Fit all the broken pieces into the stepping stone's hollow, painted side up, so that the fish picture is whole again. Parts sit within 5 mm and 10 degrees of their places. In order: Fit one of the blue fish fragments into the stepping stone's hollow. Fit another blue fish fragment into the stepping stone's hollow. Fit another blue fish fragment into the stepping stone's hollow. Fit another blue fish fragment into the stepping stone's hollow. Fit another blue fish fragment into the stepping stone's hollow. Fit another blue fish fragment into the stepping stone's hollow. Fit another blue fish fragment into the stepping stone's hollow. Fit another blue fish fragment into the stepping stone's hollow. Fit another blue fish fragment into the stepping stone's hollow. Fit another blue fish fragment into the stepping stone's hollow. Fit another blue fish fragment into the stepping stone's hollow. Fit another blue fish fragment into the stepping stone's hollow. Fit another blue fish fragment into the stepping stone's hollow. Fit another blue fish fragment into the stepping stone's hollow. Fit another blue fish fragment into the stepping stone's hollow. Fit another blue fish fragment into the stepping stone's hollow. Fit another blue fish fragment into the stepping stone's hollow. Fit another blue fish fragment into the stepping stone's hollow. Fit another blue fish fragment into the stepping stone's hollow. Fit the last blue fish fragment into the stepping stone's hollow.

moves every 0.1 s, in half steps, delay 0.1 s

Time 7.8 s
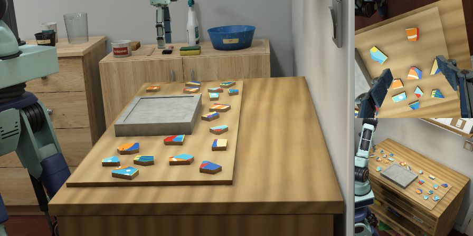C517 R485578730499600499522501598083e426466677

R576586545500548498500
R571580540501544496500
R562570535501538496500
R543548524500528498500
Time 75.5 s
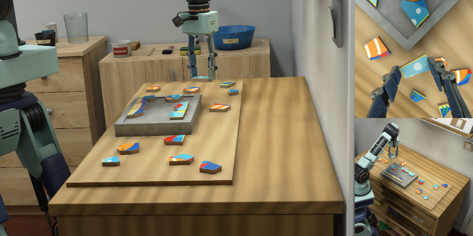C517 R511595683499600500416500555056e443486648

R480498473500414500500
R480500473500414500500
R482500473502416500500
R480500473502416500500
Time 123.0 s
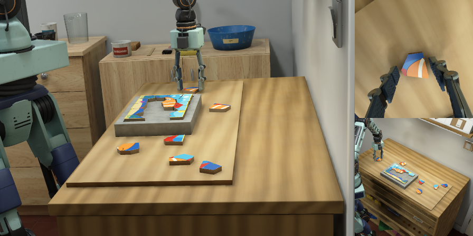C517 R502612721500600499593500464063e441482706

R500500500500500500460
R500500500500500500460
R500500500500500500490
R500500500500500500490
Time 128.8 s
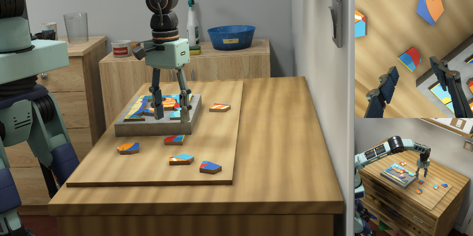C517 R488600596499600501416499555067e416488619

hold
hold
R500500502500500500500
hold
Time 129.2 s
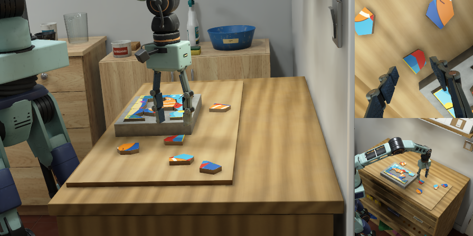C517 R489601594500600499414500551067e416489618

R500502500
R500514500
R500530500
R498538502
R498538500
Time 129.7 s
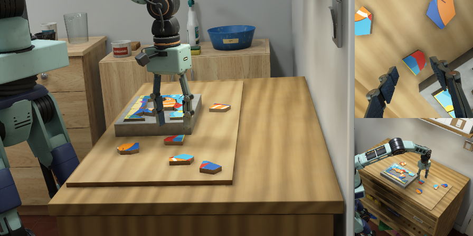C517 R489604594500600500414500551067e417491618

R500532500
R500524500
R500514500
R500506500
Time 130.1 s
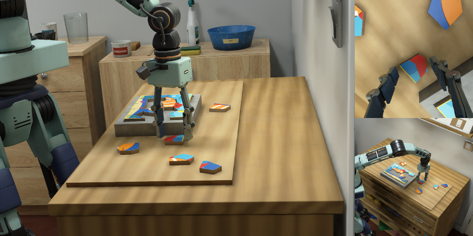C517 R489611594500600500414500551067e418494617

hold
hold
R500500500500500500460
R500500500500500500460
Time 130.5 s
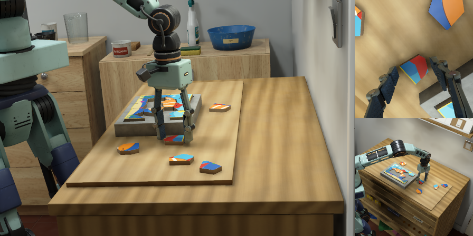C517 R489612594500600500414500551067e419495617

R500500500500500500460
R500500500500500500460
R500502500500500500490
R500500500500500500490
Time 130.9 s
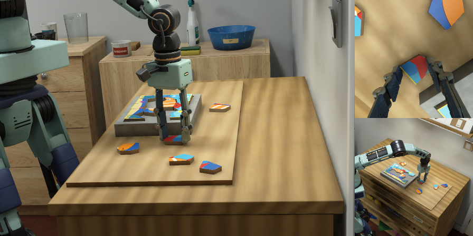C517 R489612594500600500414500551051e419495617

R500500500500500500490
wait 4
R500490500
R500474502500504500500
R497446510500514500500
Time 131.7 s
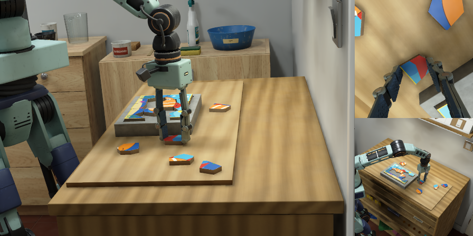C517 R489611594500600500414500551051e418494617

R493426519500530500500
R487430535500554502500
R481450548502576502500
R480474558502590502500
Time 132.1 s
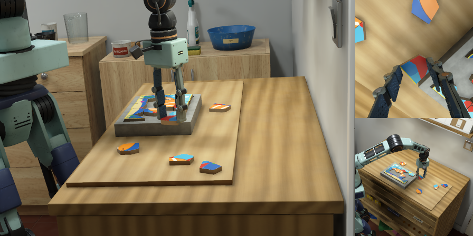C517 R487598599500600499428501570051e416483622

R478492557502594502500
R477502559502598500500e504462545
R475504559500594500500e504466545
R476510553500588502500
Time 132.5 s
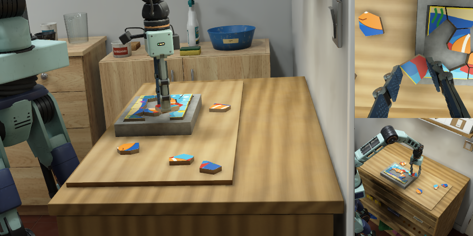C517 R483595612500600500491500600051e416472633

R481518548502580502500
R488518531502554500500
R494512517500530500500
R497504506500510500500
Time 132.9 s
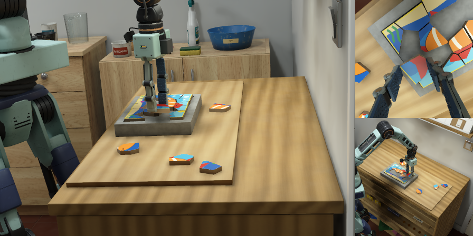C517 R478598622500600500546500589051e418468641

hold
R500500500
hold
hold
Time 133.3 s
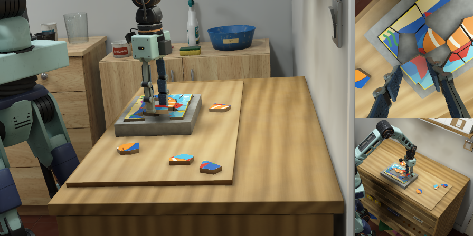C517 R478599623500600500550500587051e419468642

R500506498
R498514498
R498520498
R498520500
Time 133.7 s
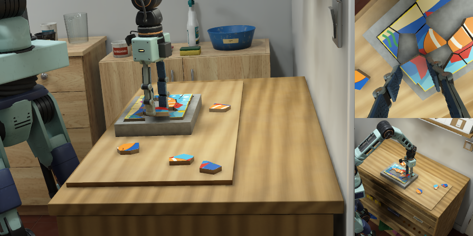C517 R478601622500600500550500587051e419469641

R500516500
R500514500
hold
hold
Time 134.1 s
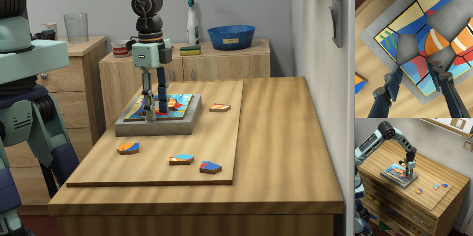C517 R478604622500600500550500587051e421471641

R500502500500500500510
R500502500500500500508
hold
hold
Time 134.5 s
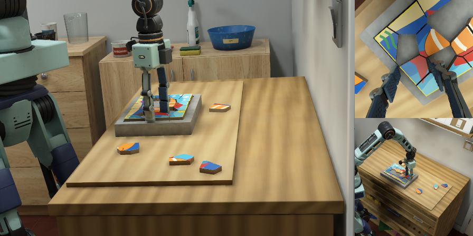C517 R478604622500600499550501587059e421471641

hold
hold
R500488500
R500474498
R501460490500498500500
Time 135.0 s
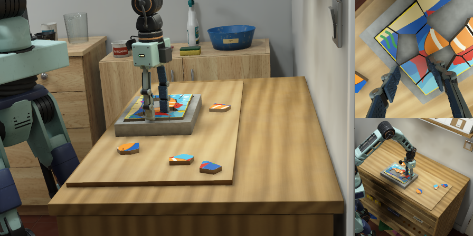C517 R478603622500600500550500587059e421470641

R507456479500496500500
R513470451500490500500
R519492424500484500500
R524502402502482500500
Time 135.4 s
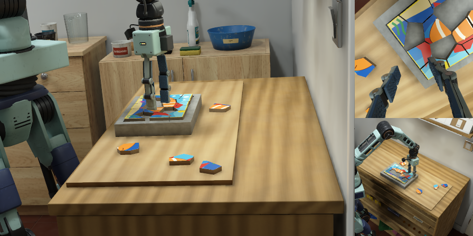C517 R480595615500600499545501589059e417468640

R527502393500480500500
R528500391500478500500
R529500393498476500500
R527504393498478498500
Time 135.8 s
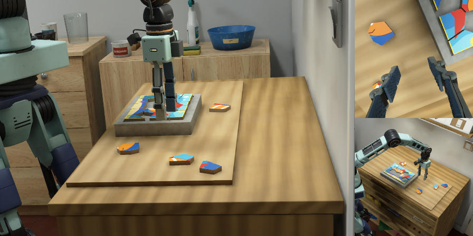C517 R486595591499600500530500595059e419480628

R528508391498478498500
R527518399498480500500
R525526411498482500500
R517524440498488498500
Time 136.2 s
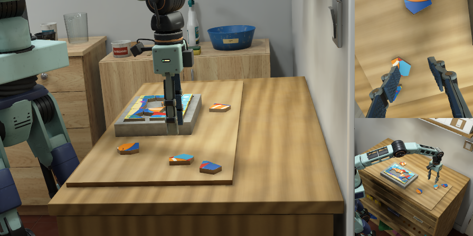C517 R491598569499600501514499599059e424499619

R510514469496494497500
R506502487
hold
hold
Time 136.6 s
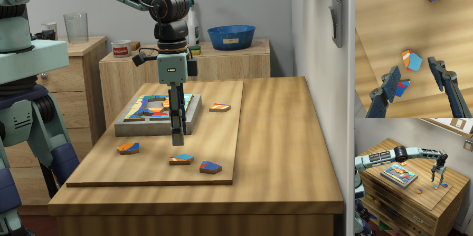C517 R493600562500600500510500600059e427512616

R502500500
R502502500
R500514500
R500528500
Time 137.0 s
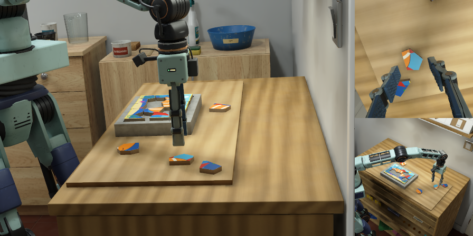C517 R493601562500600499510501600059e427511616

R500538500
R500538500
R500530498
R500524500
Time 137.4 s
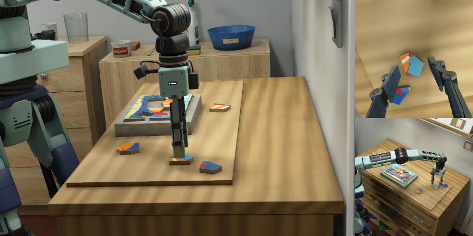C517 R493608562500600499510501600059e427515616

R500516500
R500506500
R500502500
R500502500500502500460
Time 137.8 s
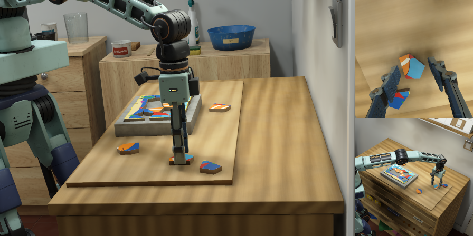C517 R493611562500600499510501600059e428518616

R500500500500502500460
R500500500500500500460
R500500500500500500460
R500500500500500500490
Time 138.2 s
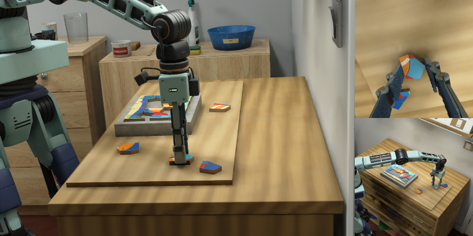C517 R493611562500600499510501599043e428518616

R500500500500500500490
R500500500500500500490
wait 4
R500488500
R499474504500502500500
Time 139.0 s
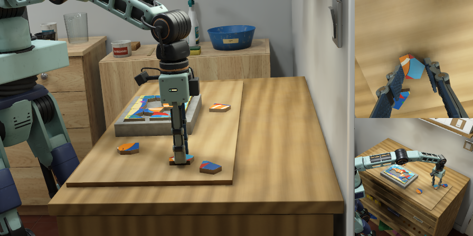C517 R493611562500600499511501599043e428518616

R497446518500512500500
R497426538502526500500
R494430572502550500500
R490452602502570502500e484390542
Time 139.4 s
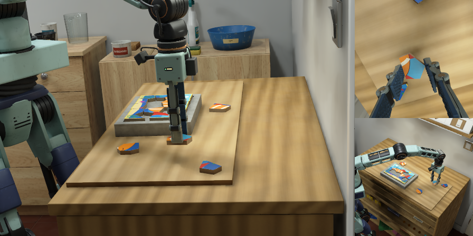C517 R493599568500600499525500597043e426506618

R487474617502582502500
R486492625502586500500
R486502625502588500500
R486500625502590502500
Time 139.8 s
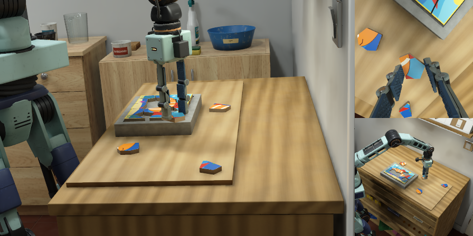C517 R490595594501600499576500564043e424483629

R486500625502590502500
R487504623502588502500
R486512611502580500500
R488518597502570500500
